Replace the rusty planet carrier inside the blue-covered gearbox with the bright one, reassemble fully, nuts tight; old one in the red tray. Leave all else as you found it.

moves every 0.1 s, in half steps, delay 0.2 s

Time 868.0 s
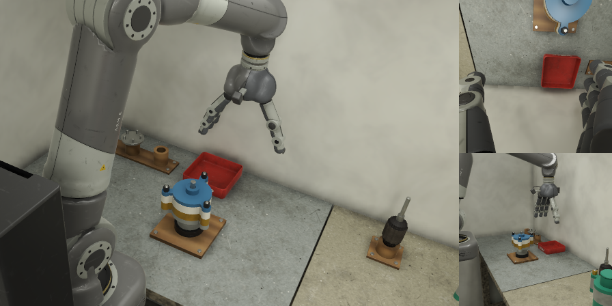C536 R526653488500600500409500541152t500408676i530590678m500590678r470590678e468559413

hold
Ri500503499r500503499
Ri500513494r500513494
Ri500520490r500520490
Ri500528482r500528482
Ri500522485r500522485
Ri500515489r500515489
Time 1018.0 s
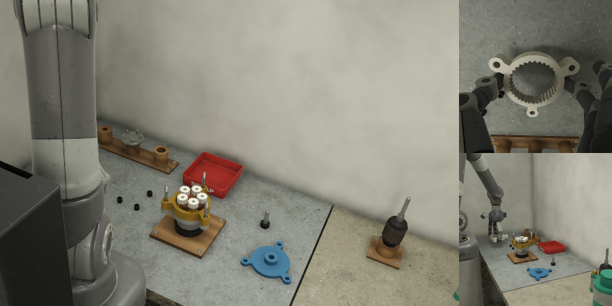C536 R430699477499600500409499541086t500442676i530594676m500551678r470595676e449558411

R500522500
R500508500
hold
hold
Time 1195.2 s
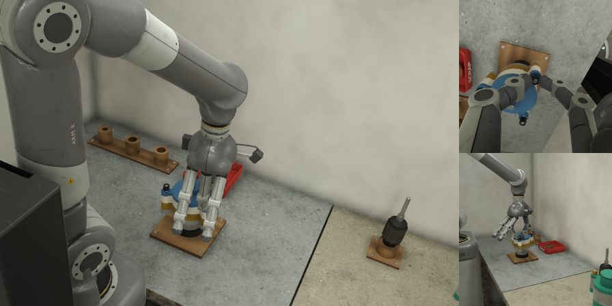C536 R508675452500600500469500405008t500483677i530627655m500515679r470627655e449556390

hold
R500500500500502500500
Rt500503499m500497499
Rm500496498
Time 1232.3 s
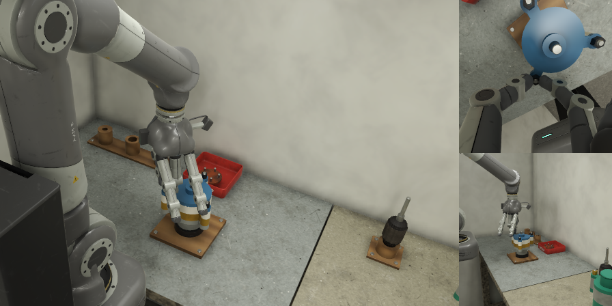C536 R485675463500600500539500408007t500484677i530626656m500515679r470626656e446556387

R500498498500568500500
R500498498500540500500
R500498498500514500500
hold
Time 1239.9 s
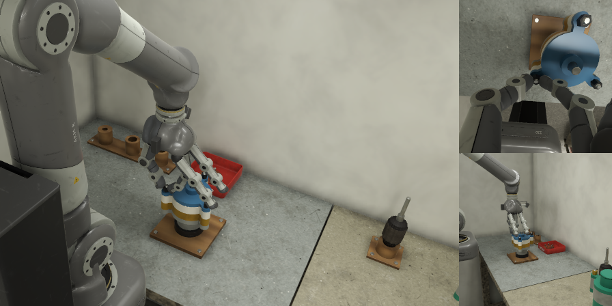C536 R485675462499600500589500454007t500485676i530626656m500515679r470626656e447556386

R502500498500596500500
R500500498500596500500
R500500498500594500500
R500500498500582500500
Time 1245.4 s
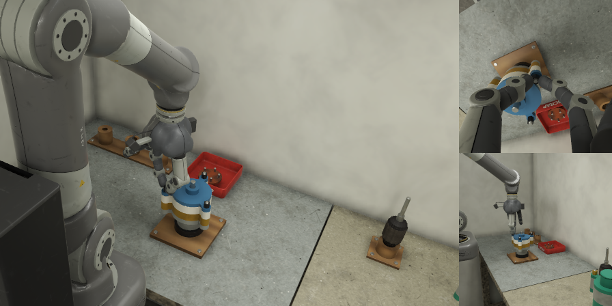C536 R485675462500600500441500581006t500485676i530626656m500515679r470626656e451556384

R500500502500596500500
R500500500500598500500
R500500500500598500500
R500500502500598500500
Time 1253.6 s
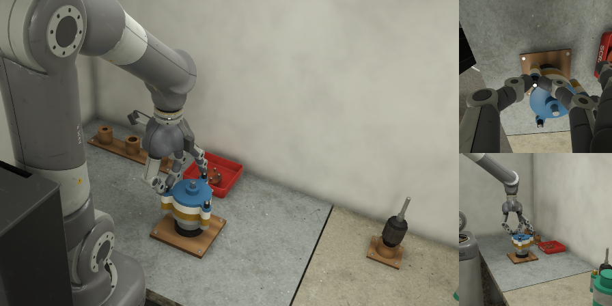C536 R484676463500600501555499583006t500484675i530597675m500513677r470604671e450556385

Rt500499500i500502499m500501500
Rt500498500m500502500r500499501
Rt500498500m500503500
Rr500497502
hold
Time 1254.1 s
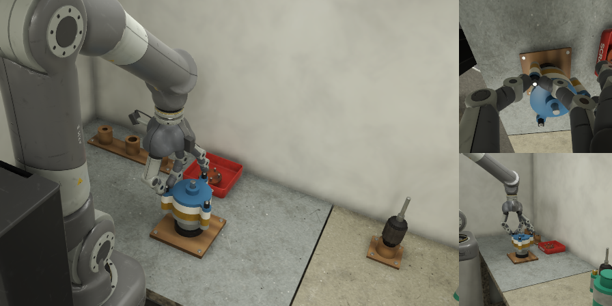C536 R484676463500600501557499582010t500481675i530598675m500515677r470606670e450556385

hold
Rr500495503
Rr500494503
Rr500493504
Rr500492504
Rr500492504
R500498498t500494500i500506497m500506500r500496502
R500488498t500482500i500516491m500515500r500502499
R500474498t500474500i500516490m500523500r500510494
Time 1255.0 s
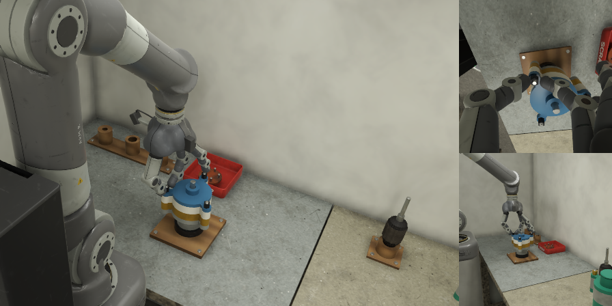C536 R485676463501600500557499582014t500480675i530598675m500517677r470606670e450556385

R500452500t500477501i500514491m500523501r500513492
R498432504r500512492
R493420507i500507494m500509500r500510492
R488416513t500497500i500506495r500507494
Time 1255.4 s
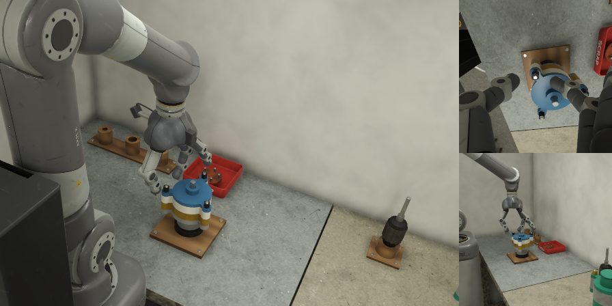C536 R485670463500600500558500582054t500459676i530612667m500537678r470614665e448556382

R484422518
R481434520i500506495
R484454518i500505496
R491472511i500505496
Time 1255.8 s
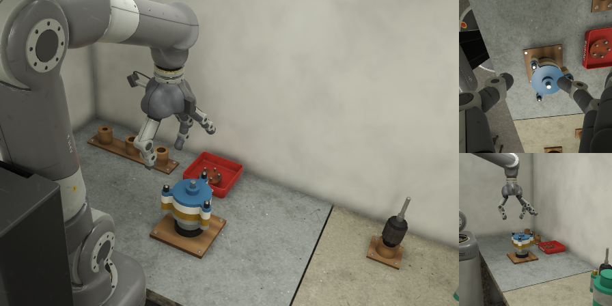C536 R482652465500600500558500582069t500453676i530616665m500545678r470624658e446557377

Ri500505496
R500498502i500505496
Ri500504496
hold
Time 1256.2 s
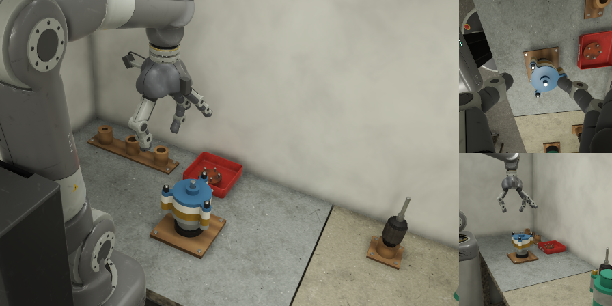C536 R480645467500600500558500582070t500452676i530621661m500546678r470624657e446557377

Ri500502498
hold
hold
hold
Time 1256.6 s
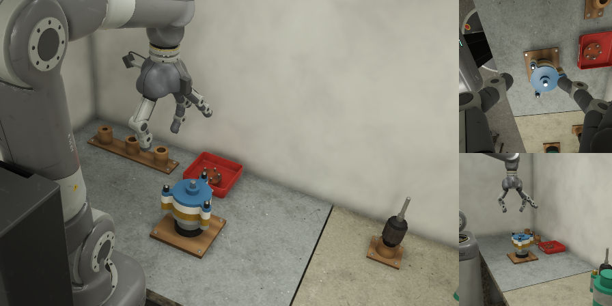C536 R480645468500600500558500582070t500452676i530624658m500546678r470624657e446557377

hold
hold
hold
hold
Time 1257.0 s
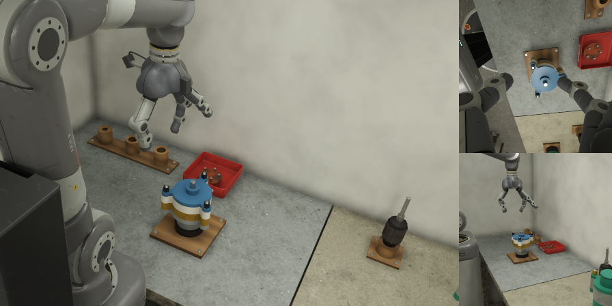C536 R480645468500600500558500582070t500452676i530625657m500546678r470624657e446557377

hold
hold
hold
hold
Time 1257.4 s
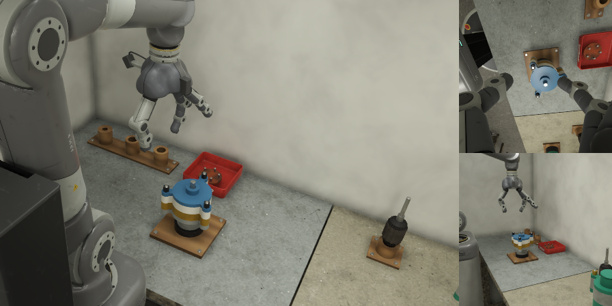C536 R480645468500600500558500582070t500452676i530625657m500546678r470624657e446557377

done
